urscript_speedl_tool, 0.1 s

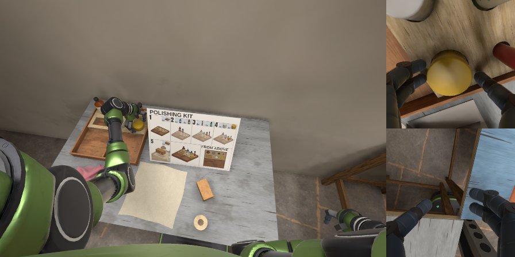R 501 726 11, 11 98 -15, 11 -16 -98, 53, tips 0 -36 146, 12 34 146, -12 34 146. L -311 836 542, 2 100 0, 63 -1 78, 68, tips 0 43 145, 12 -42 147, -12 -42 146. Base. Camera 887, 0 85 53, 100 0 0

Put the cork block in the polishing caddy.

speedl(in_tool([0.000, 0.000, 0.000, 0.00, 0.00, 0.00]), a=5) # right
rq_move(147) # right
set_thumb([0.000, 0.000, 0.000]) # right
set_index([0.000, 0.000, 0.000]) # right
set_middle([0.000, 0.000, 0.000]) # right
speedl(in_tool([-0.002, -0.001, -0.130, 0.08, -0.06, 0.00]), a=5) # left
rq_move(117) # left
set_thumb([0.000, 0.000, 0.000]) # left
set_index([0.000, 0.000, 0.000]) # left
set_middle([0.000, 0.000, 0.000]) # left
set_base([0.000, 0.000, 0.00])
